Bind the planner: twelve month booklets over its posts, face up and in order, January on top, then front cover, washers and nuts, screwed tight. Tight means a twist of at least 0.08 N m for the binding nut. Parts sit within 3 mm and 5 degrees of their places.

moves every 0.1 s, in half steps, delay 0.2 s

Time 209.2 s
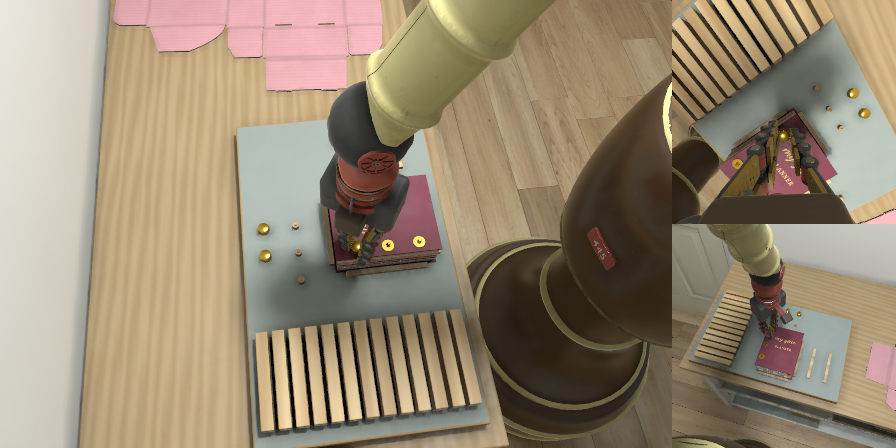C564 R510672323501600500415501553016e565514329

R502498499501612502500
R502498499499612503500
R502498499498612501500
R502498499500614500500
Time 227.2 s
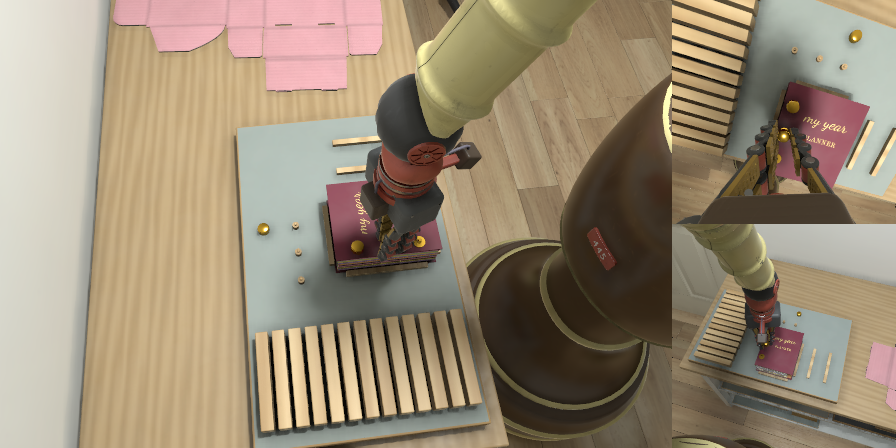C564 R521671324501600500460500592016e571510329

R502498499500610500504
R502498499500610500500
R502498499500610500500
R502498499498610501500
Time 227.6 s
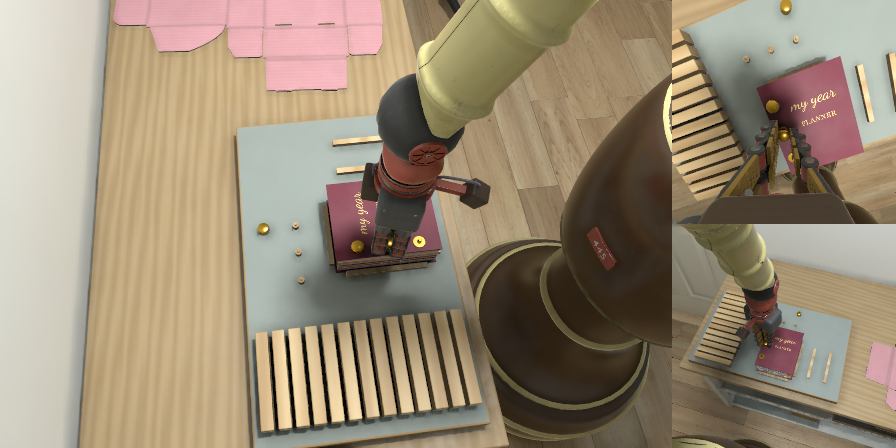C564 R521671325501600500539499592016e571510329

R502498499498610501500
R502498499500610500500
R502498499500610500500
R502498499500610500500
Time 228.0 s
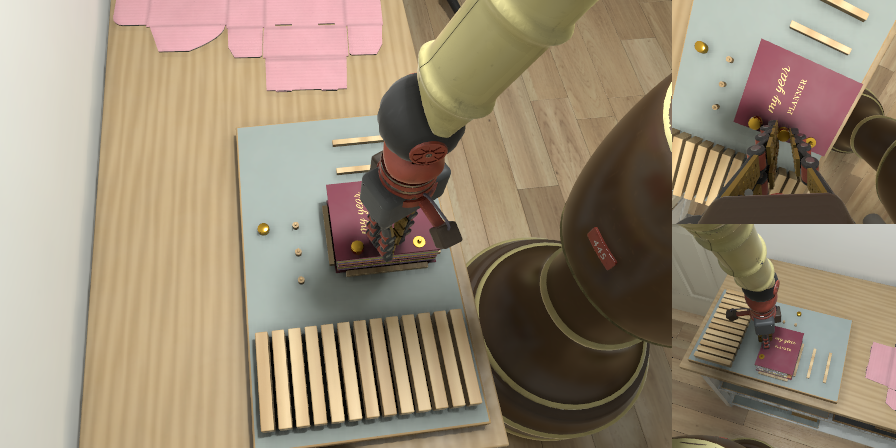C564 R521671325501600500594499533016e571510329

R502498499500610500500
R502498499500610500500
R500498500500610500510
R500498500500610500507
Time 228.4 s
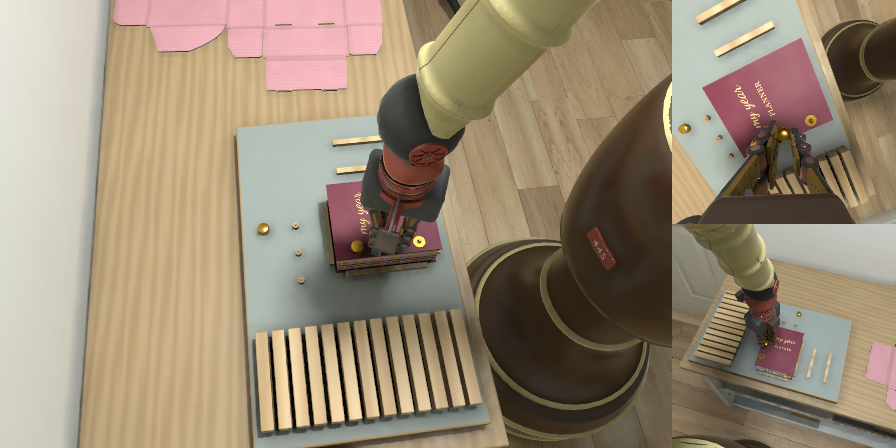C564 R521671324501600500593499463016e571510329

R500498500500602500500
R500498500501564502500
R502498499501524502500
Re485500500
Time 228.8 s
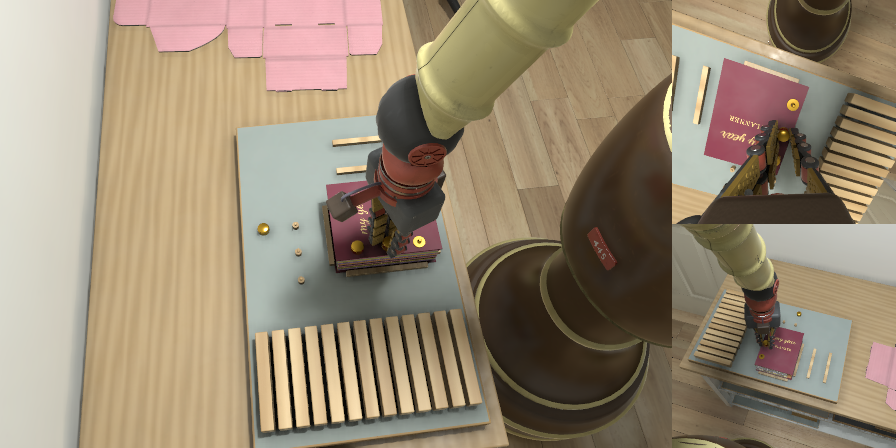C564 R521671324501600500532500405020e571510329

hold
hold
hold
hold
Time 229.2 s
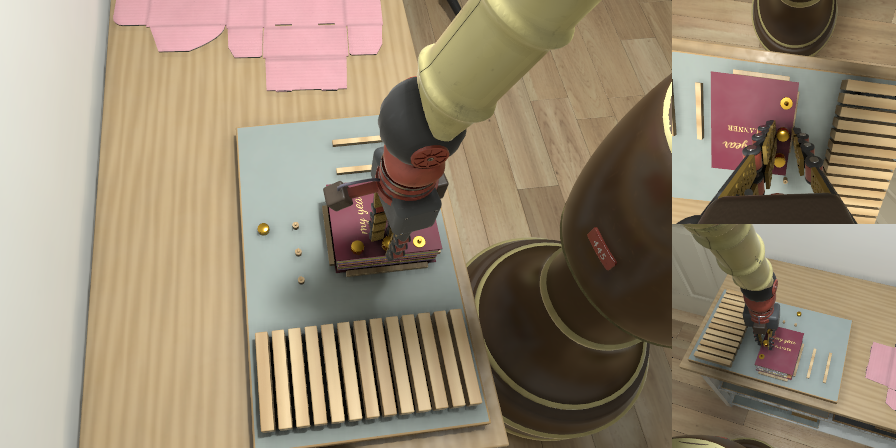C564 R521671324500600500527500404023e570509329

R503496501500454500500
R503496501500406500500
R503498501500390500500
R503498501500390500500
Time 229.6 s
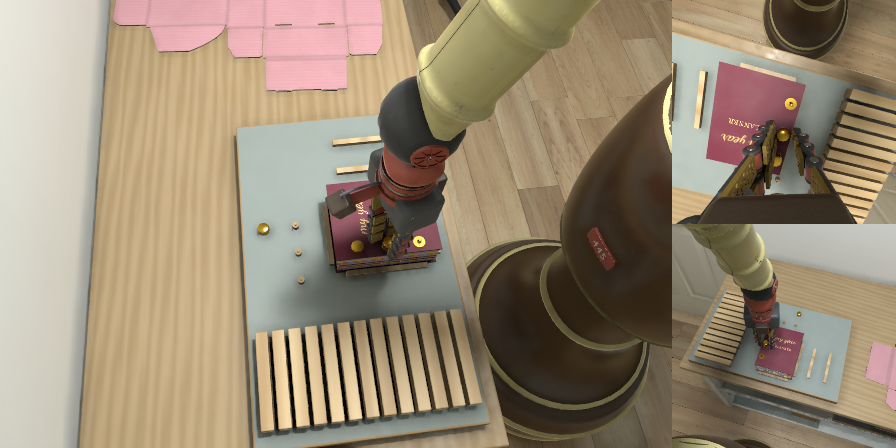C564 R521671324500600500549500413023e570509329

R501498502500388500500
R501496502500388500500
R503496501500390500500
R503496501500390500500
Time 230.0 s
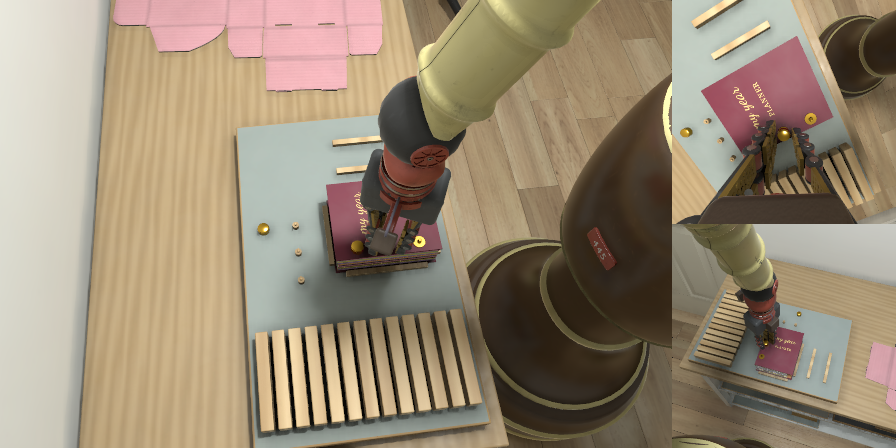C564 R521672324500600500599500488023e570509329

R501498502500388500500
R501498502500388500500
R501498502500388500500
R501496502500390500500
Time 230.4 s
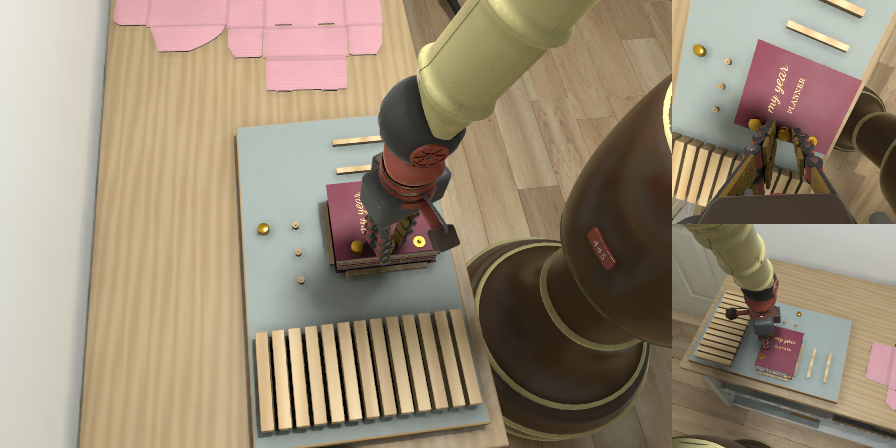C564 R521672324500600500575500566023e570509329

R501496502500390500500
R500496500500388500500
R502498499500388500500
R502498499500388500500
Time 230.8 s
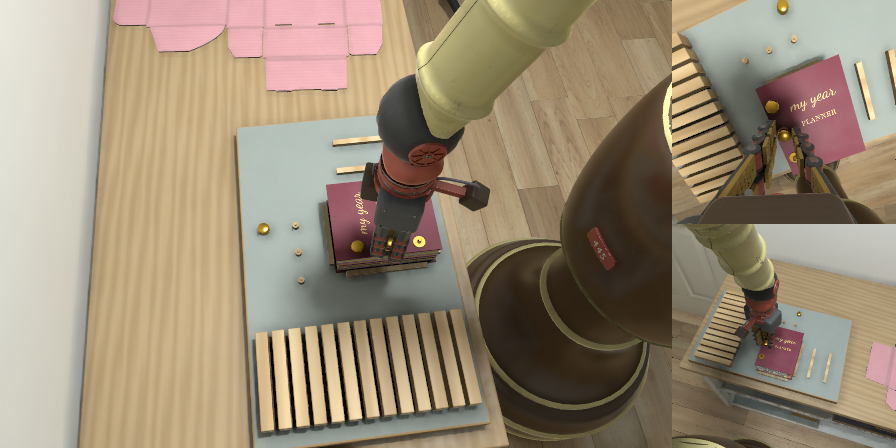C564 R521671324501600500512500599023e570509329

R503498501500390500500
R501496502500390500500
R501496502500388500500
R502496499499388503500
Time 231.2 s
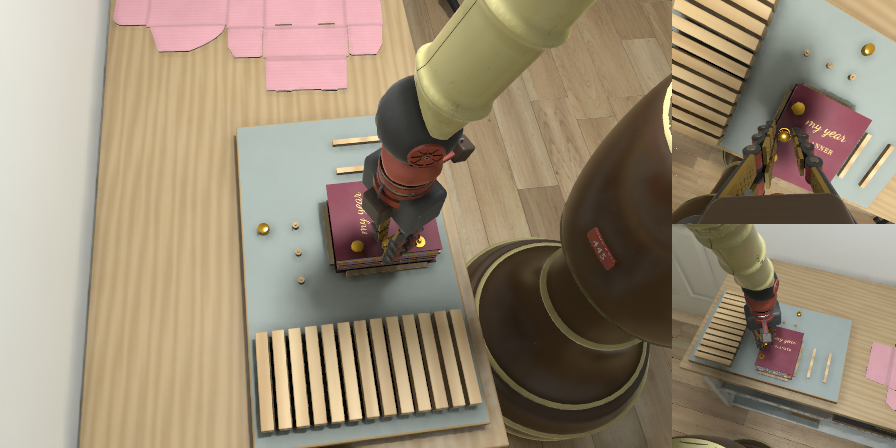C564 R521672324501600500435501576023e570510329

R502498499499390503500
R503498501500390500500
R501496502500388500500
R502496499500388500500
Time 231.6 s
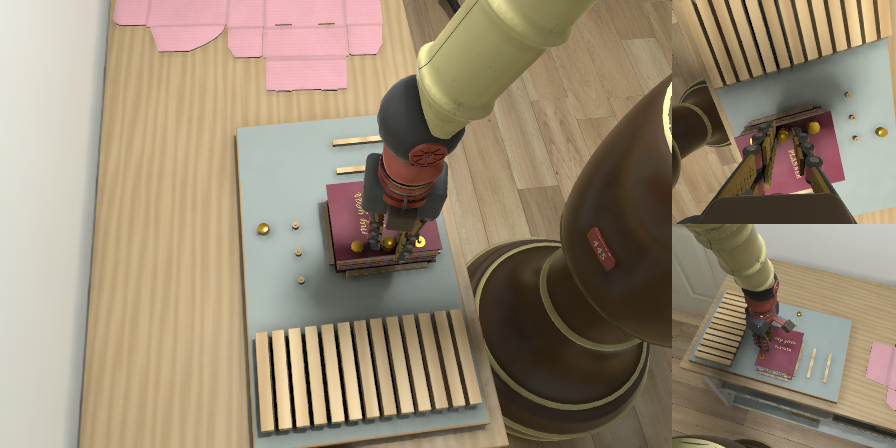C564 R521672324501600500400501492023e570510329

R502498499501388502500
R503498501501388502487
R503496501500390500500
R502496499500398500500
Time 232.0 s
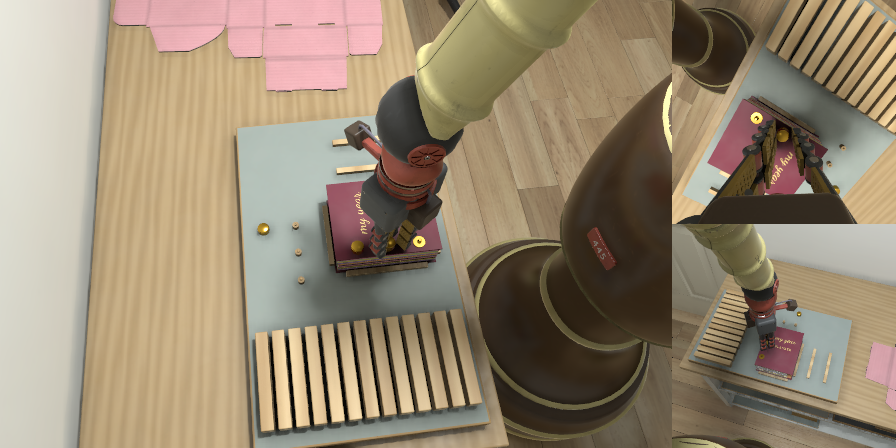C564 R521672324500600500440500420023e571510329

R502498499500436500500
R503498501500476500500
hold
hold
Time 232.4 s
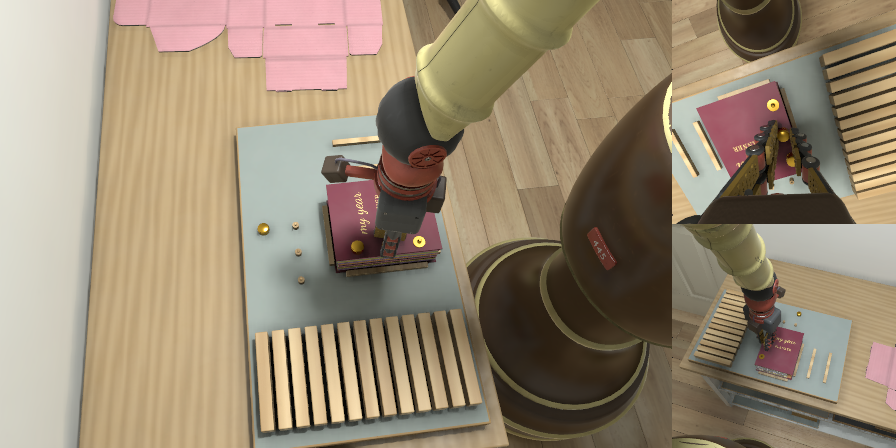C564 R521672324501600500485500401016e570510329

hold
R500496500498500501494
hold
hold
R500496500501548502500
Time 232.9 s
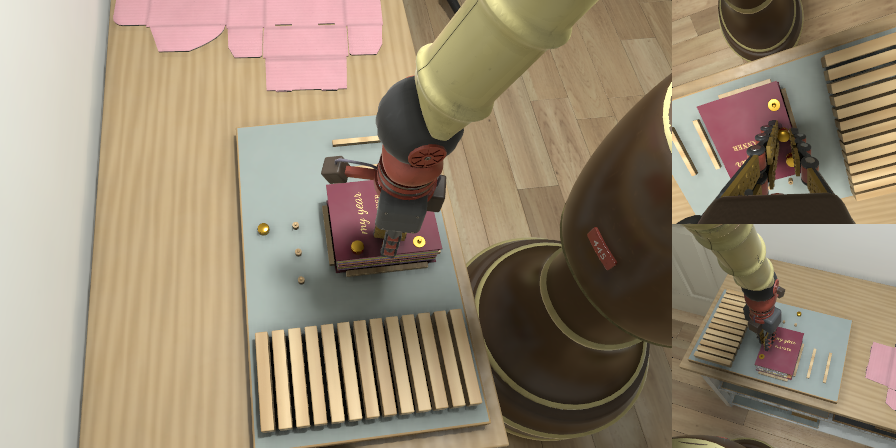C564 R521672324501600500485500401016e570510329

R500496500500594500500
R500496500500610500500
R500496500500612500500
R500496500500612500500
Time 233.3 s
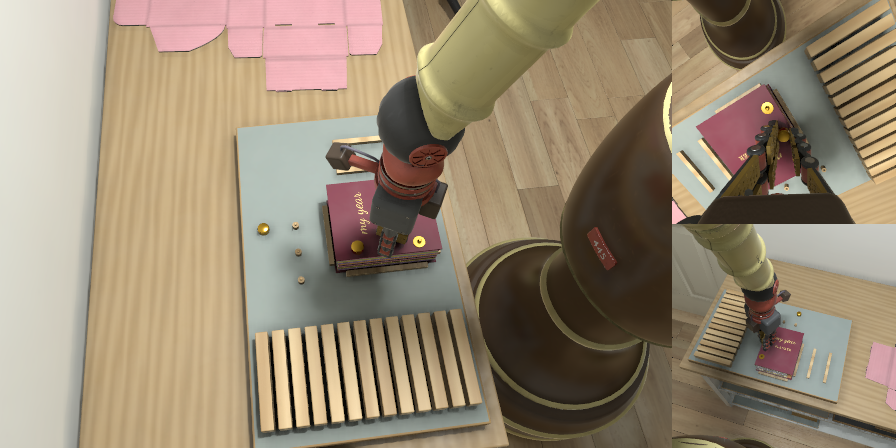C564 R521672324501600500445500417016e570510329

R500496500500614500500
R500496500500614500500
R500496500500612500500
R500496500500612500500
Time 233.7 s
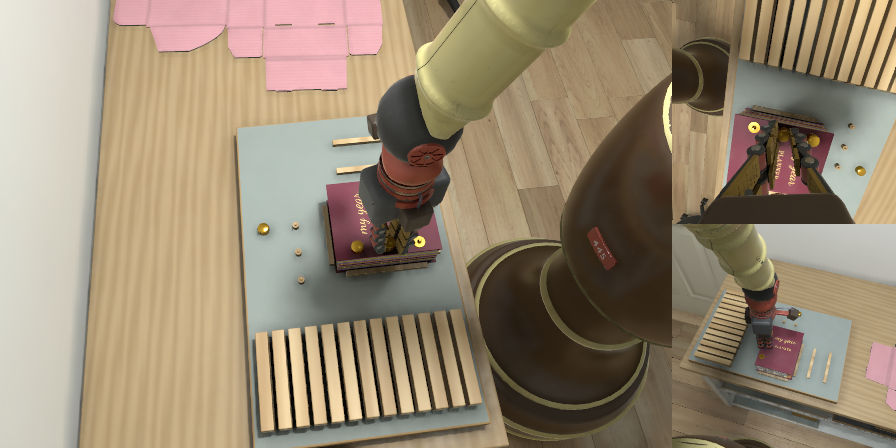C564 R521672324501600500401501485016e570510329

R500496500500614500500
R500496500500614500500
R500496500498612501500
R502496499499612503500
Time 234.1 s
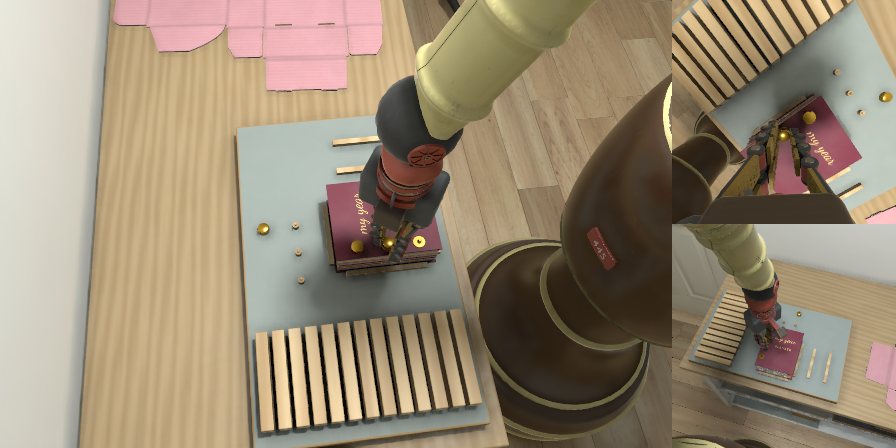C564 R521672325501600500423501564016e570510329

R502496499500614500500
R500496500500612500500
R502496499500612500500
R502496499498612501500
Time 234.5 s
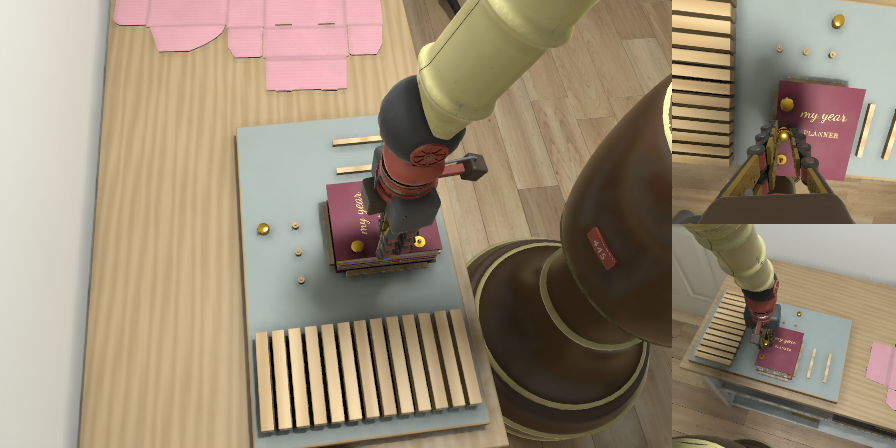C564 R521672325501600500495500600016e570510329

R502496499498614501500
R502496499500614500500
R502496499500612500500
R502496499500610500500
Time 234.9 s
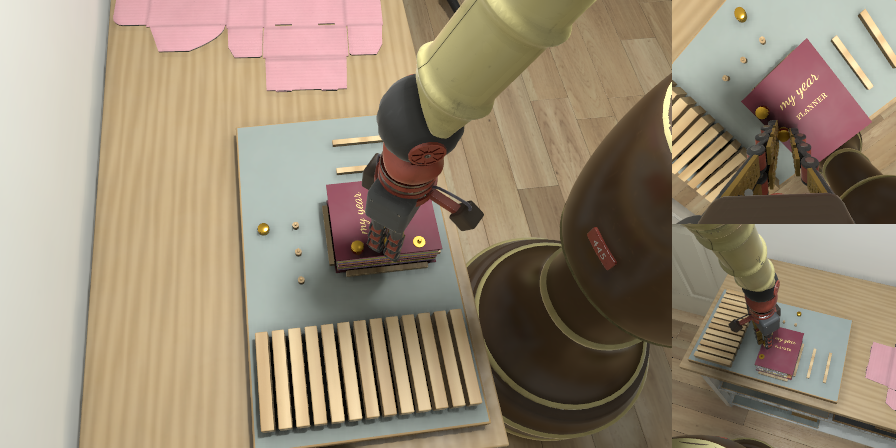C564 R521672325501600500572500570016e570510329

R502496499500610500500
R500496500500612500500
R500496500500612500500
R500496500500610500500
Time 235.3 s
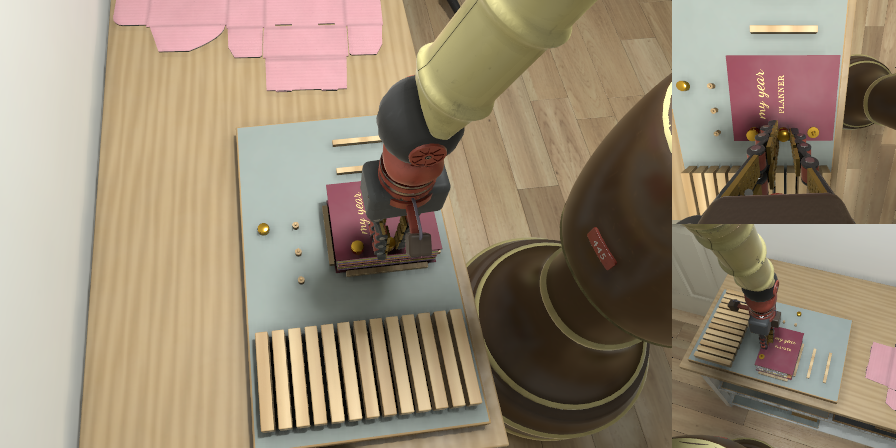C564 R521672324501600500600499494016e570510329

R500496500501610502510
R500496500501612502507
R500496500500604500500
R500496500500566500500
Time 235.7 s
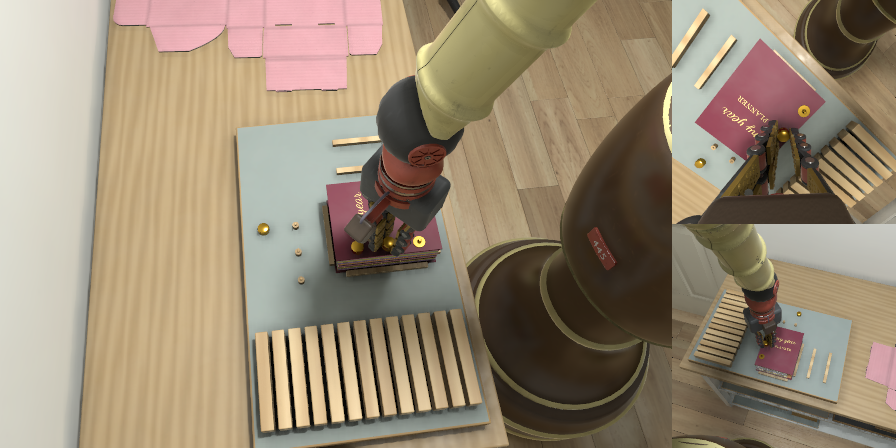C564 R521672324500600500563500422016e570510329

hold
hold
hold
hold
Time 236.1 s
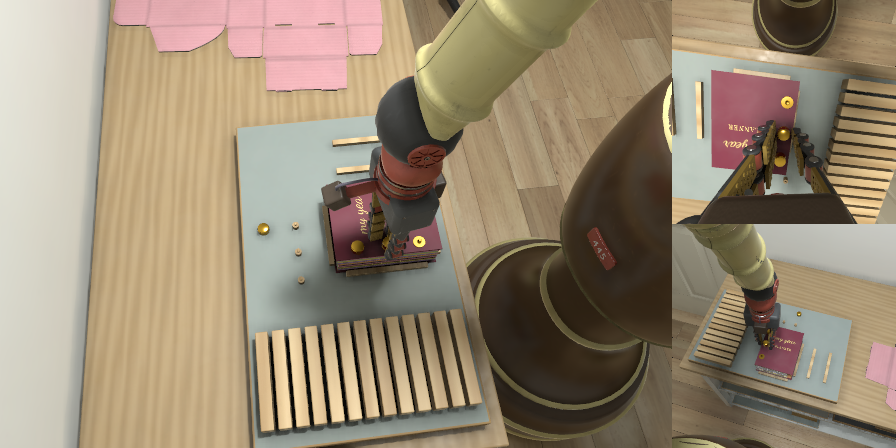C564 R521672324501600500528500404023e570510329

hold
R502498499500454500500
R502498499500408500500
R503496501500390500500
